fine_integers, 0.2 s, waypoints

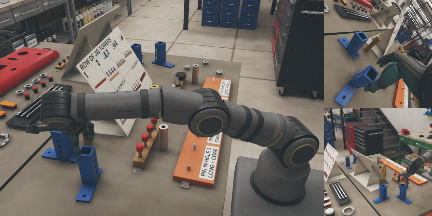R 587 123 1018, -1 0 -100, 17 -99 0, 66, tips 13 0 105, 18 79 106, 3 78 105. Base. Camera 220 637 1521, 23 -81 -54, -96 -27 0
58671,12317,101780,31287,2715,-85,6586,1281,10,10482,1779,7879,10572,345,7832,10526,0,0,0

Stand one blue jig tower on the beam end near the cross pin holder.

58585,12063,98399,31287,2716,-90,4664,1283,1033,10482,1778,6902,10572,345,6643,10527,15,11,0
